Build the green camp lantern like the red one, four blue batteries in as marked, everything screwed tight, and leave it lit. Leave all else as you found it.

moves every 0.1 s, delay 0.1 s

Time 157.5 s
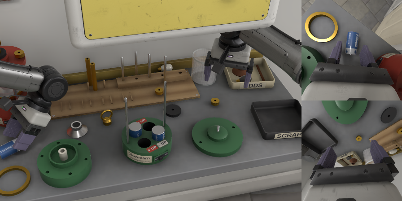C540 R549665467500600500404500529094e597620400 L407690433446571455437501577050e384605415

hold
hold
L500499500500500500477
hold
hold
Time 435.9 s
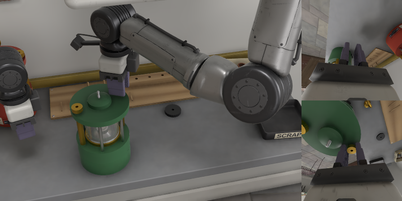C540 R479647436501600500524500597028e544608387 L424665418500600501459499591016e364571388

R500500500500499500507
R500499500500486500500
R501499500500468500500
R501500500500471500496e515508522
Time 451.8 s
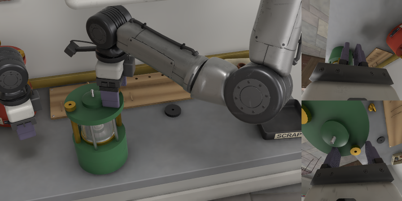C540 R476648433500600501514499599068e544608387 L424665418500600501459499591016e364571388

R497503501502493500500
R497503501502493500500
R497503501501492500500
R497503501501489501500
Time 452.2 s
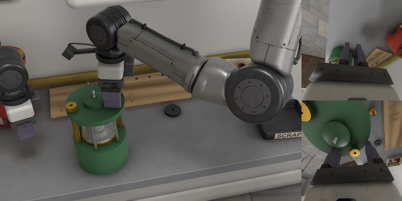C540 R476649433499600502503498600068e545609389 L424665418500600501459499591016e364571388

R497502501501487501500
R497502501501484501500
R498501500501482500500
R500501500500481500500e509505516
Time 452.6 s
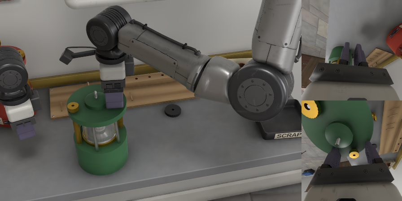C540 R475649433498600502483498598068e547610393 L424664418500600501459499591016e364571388

R501500500500482500500
R501500501500489500500
hold
R499500499500499500500
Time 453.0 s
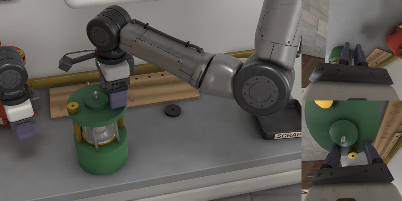C540 R476649433498600502464498593068e550612397 L424665418500600501459499591016e364571388

hold
R499500500500499500507
R495499497500495500500
R491498495500490500500
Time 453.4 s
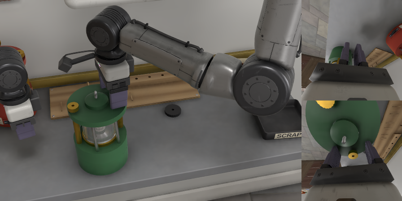C540 R475649433498600502462498592068e549612397 L424665418500600501459499591016e364571388

R489499494500487500500
R490500495500485499500
R492500495500484499500
R493500495500484499500e498502514
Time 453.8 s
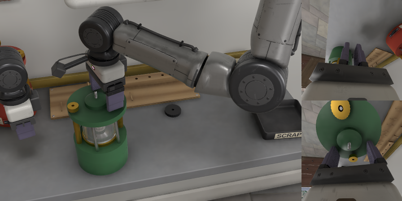C540 R471649430499600501444498583075e547612401 L424665418500600501459499591016e364571388

R493501496499484499500e498502515
R494501497499484499500e497502513
R493500496500484500500e497502511
R494500496500484500500e498501511
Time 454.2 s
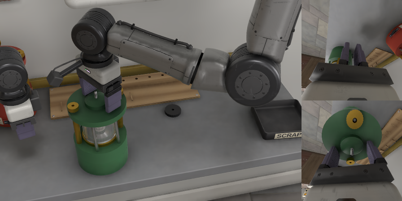C540 R468649429500600501426499567075e546613407 L424665418500600501459499591016e364571388

R495501497500485500500e498500511
R496501498500487499500
hold
R499500499499498500500
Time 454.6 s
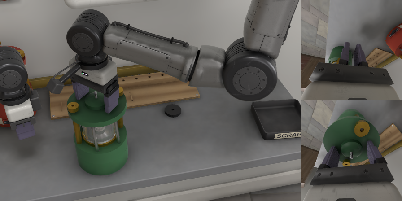C540 R466649427500600501414500551075e545613410 L424665418500600501459499591016e364571388

hold
R500500500500500500471
hold
hold
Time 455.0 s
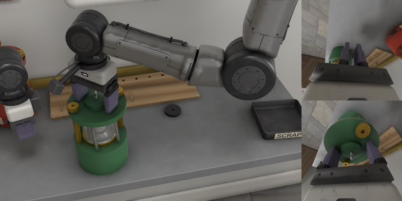C540 R466649427500600500414500550075e545613410 L424665418500600501459499591016e364571388

hold
hold
hold
hold
